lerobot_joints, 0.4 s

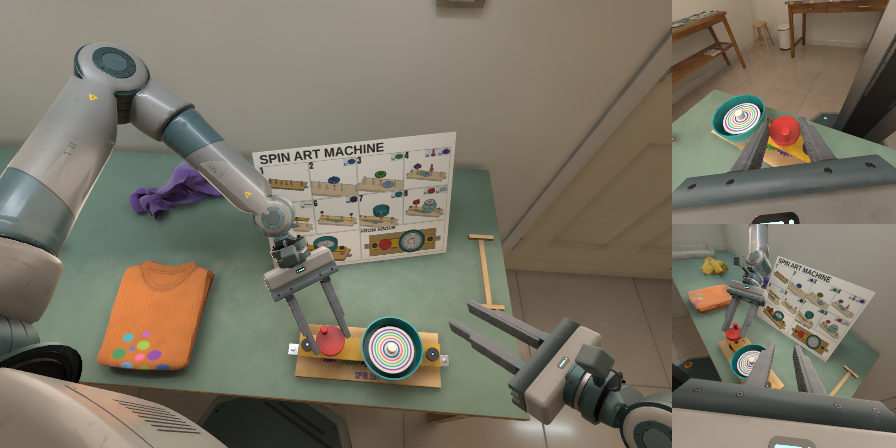R joints 68 83 -76 132 -64 36 -42, 467 -226 241, 26 80 -55, 95 -31 0, 34. L joints 92 31 -124 122 -45 23 -77, 351 -35 108, -42 -69 -60, -86 52 0, 54. Torso joints 631. Base. Camera 217 -143 832, 43 27 -86, 52 -86 -2
{"right_j1.pos": 67.8, "right_j2.pos": 82.9, "right_j3.pos": -75.7, "right_j4.pos": 131.8, "right_j5.pos": -63.6, "right_j6.pos": 36.3, "right_j7.pos": -41.6, "right_grip.pos": 27, "left_j1.pos": 92.2, "left_j2.pos": 31.0, "left_j3.pos": -124.1, "left_j4.pos": 122.4, "left_j5.pos": -44.6, "left_j6.pos": 23.0, "left_j7.pos": -77.0, "left_grip.pos": 42, "t1.pos": 631.4, "forward.pos": 0.0, "left.pos": 0.0, "turn_left.pos": 0.0}

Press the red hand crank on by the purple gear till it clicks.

{"right_j1.pos": 75.3, "right_j2.pos": 84.7, "right_j3.pos": -70.8, "right_j4.pos": 132.4, "right_j5.pos": -76.2, "right_j6.pos": 39.5, "right_j7.pos": -14.7, "right_grip.pos": 27, "left_j1.pos": 88.4, "left_j2.pos": 30.5, "left_j3.pos": -122.5, "left_j4.pos": 119.5, "left_j5.pos": -44.9, "left_j6.pos": 26.5, "left_j7.pos": -80.5, "left_grip.pos": 35, "t1.pos": 631.4, "forward.pos": 0.0, "left.pos": 0.0, "turn_left.pos": 0.0}
